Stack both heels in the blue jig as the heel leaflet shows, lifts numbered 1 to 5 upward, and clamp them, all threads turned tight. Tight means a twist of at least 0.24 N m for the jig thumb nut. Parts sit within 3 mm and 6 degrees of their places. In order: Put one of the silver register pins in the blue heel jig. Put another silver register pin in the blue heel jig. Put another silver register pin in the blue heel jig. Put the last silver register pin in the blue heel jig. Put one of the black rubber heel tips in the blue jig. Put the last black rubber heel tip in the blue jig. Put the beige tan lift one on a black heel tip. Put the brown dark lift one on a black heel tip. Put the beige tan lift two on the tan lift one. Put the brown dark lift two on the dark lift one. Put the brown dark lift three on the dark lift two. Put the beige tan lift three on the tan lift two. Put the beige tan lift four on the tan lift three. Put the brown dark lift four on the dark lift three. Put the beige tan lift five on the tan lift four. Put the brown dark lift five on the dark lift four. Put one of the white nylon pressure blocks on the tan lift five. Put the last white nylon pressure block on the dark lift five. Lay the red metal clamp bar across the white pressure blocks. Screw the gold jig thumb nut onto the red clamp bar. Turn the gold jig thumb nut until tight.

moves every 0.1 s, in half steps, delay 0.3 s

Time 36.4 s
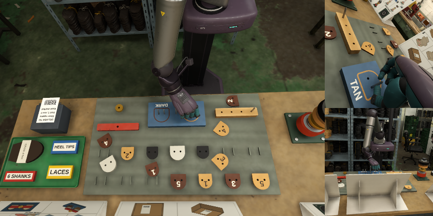C567 R514684321506600493564491424008t518531607i518562608m506544571r490541562l478540557e505551363

R531456503m500500501
R559452502
R592464504
R610480502
R622492502
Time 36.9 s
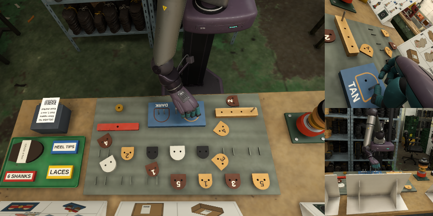C567 R517678321506600493564491424006t518532606i518562608m506544574r490540566l479539559e510545367

R623496503501500501500
R623496503
R623496503
R623496503
R623498503
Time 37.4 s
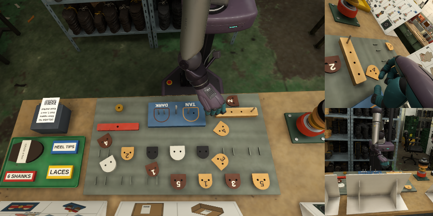C567 R542675321506600493564491423006t518532606i518562608m506544574r490540566l479539559e522541367

R617498503
R609498504
R582506502500500500500
R550514501
R520514503
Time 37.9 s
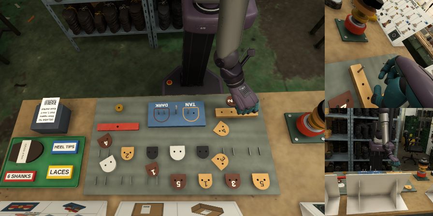C567 R570674321505600494564492423006t518532606i518562608m506544574r490540566l479539559e539540365

R504506501
hold
hold
hold
hold
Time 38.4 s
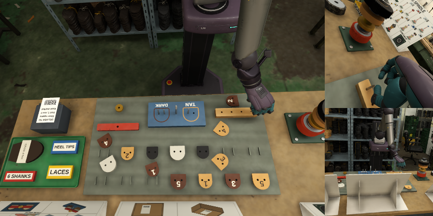C567 R579676321505600494564492423006t518532606i518562608m506544574r490540566l479539559e545542363

hold
R497498503
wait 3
R497518503
R497534503
R499544501
R497540500
R497526500
R497512503
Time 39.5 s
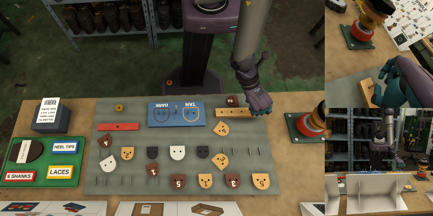C567 R579681322505600494564492424006t518532606i518562608m506544574r490540566l479539559e547546359

hold
hold
hold
R499498501t500505500i500495500
hold
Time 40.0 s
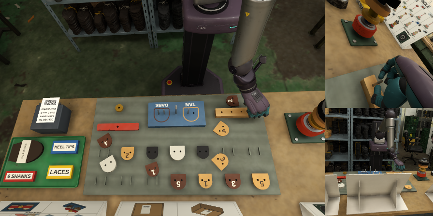C567 R579685321505600494564492423006t518532606i518562608m506544574r490540566l479539559e548549356

Ri501495500
Ri501495500
Ri501495500
Rt500501500i500495500
Rt500498499i500499499
Rt500501498i500498498m500500498r500501499l500500499
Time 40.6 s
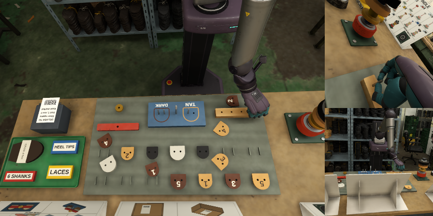C567 R579685321505600494564492423000t518537606i519556608m506544574r490540566l479539559e548549356

Rt500502498m500500497r500500497l500500497
Rt500504498i500497498
Rm500500497r500500497
Rm500500497r500500497l501501498
R499496501t501503499m500500497l501501498
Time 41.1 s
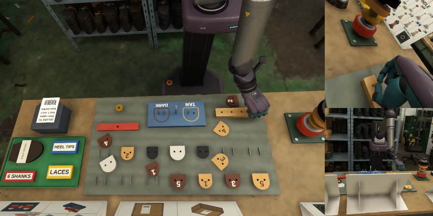C567 R579685321505600494564492423000t518536605i519554607m506544572r490540564l479540557e548549356

R499482501m500500497r500500497l500501498
R497466503m500500497l500500498
R489446503m500500497r500501498l500500498
R473436502
R438448500
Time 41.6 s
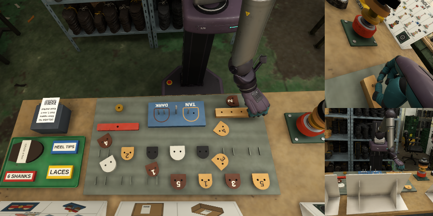C567 R579683321505600494564492423000t518537605i519554607m507544568r490540560l479541554e547547358

R405470499i501497499m500501499r500501499l500501499
R381490498e412492515
R376496498
R373498501
R374498499
